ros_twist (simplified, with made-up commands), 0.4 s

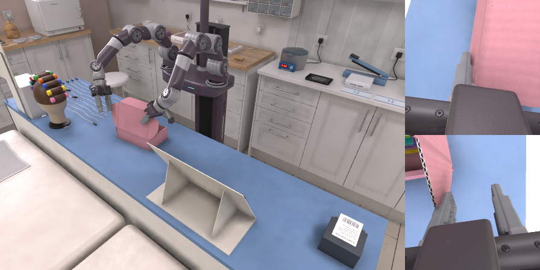R 610 -142 165, 26 45 -85, 94 9 34, 49. L 555 97 157, 29 -62 -73, -95 -10 -29, 7. Base. Camera 1285 1012 860, -66 -50 -57, -61 79 2

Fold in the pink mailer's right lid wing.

right_twist: {linear: {x: -0.088, y: 0.057, z: -0.025}, angular: {x: 0.00, y: 0.11, z: 0.01}}
right_gripper: {position: 0.050}
left_twist: {linear: {x: 0.000, y: 0.001, z: 0.000}, angular: {x: 0.00, y: 0.00, z: -0.01}}
left_gripper: {position: 0.000}
cmd_vel: {linear: {x: 0.000, y: 0.000}, angular: {z: 0.000}}
